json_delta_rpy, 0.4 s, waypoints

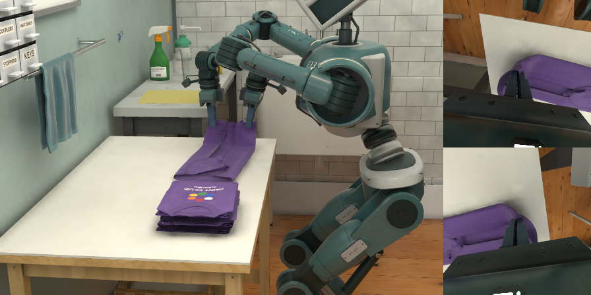R 444 -175 837, -6 -7 -100, -9 -99 7, 4. L 323 -163 838, 19 -9 -98, 10 99 -7, 4. Base. Camera 114 1966 1406, 13 -95 -29, -99 -13 -2

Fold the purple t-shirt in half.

{"right": {"position": {"x": 2.9, "y": 27.3, "z": 32.0}, "rotation": {"roll": -0.3, "pitch": 0.2, "yaw": 0.0}, "grip": 0.05}, "left": {"position": {"x": 2.9, "y": 27.2, "z": 32.2}, "rotation": {"roll": -2.1, "pitch": 0.2, "yaw": 0.0}, "grip": 0.00}, "base": {"forward": -0.5, "left": -0.1, "turn_left": 0.0}}
